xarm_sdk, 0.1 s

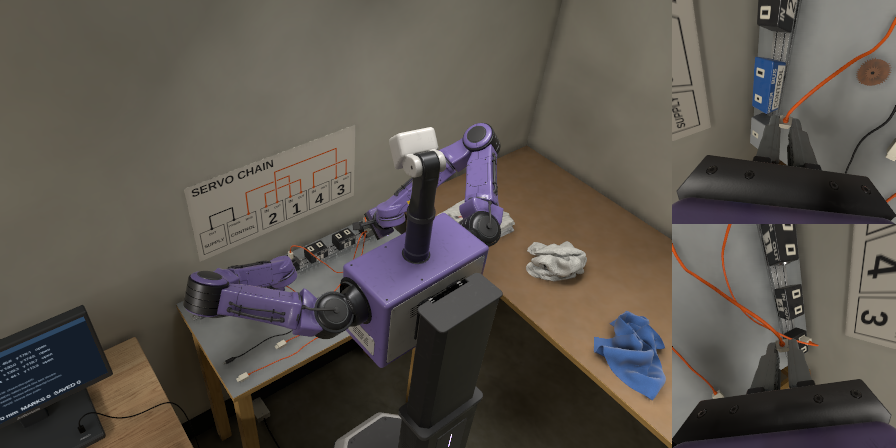R 453 -188 158, 58 -10 -81, 81 -3 58, 16. L 470 226 126, 58 5 -81, -81 3 -58, 16. Base. Camera -698 775 1550, 60 -43 -67, -58 -81 0
right.set_servo_cartesian([453.4, -187.6, 157.6, 144.3, 3.8, 85.0])
right.set_gripper_position(143)
left.set_servo_cartesian([469.8, 226.0, 126.1, -144.6, 3.6, -89.8])
left.set_gripper_position(143)
base.move(0.0, 0.0, 0.0)

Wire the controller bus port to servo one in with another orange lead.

right.set_servo_cartesian([465.7, -149.7, 175.8, 147.1, -6.1, 91.5])
right.set_gripper_position(0)
left.set_servo_cartesian([478.6, 218.2, 149.3, -147.3, -5.6, -96.3])
left.set_gripper_position(0)
